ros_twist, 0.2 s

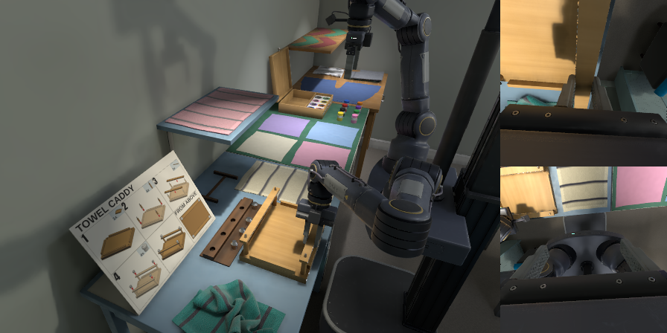R 309 -5 517, 0 0 -100, 0 -100 0, 110. L 296 360 93, -1 31 -95, -100 -1 0, 23. Base. Camera 188 1044 794, 35 -76 -54, -91 -42 0

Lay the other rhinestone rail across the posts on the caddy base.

right_twist: {linear: {x: 0.000, y: 0.000, z: 0.000}, angular: {x: 0.00, y: 0.00, z: 0.00}}
right_gripper: {position: 0.110}
left_twist: {linear: {x: 0.000, y: 0.000, z: 0.000}, angular: {x: 0.00, y: 0.00, z: 0.00}}
left_gripper: {position: 0.039}
cmd_vel: {linear: {x: 0.000, y: 0.000}, angular: {z: 0.00}}
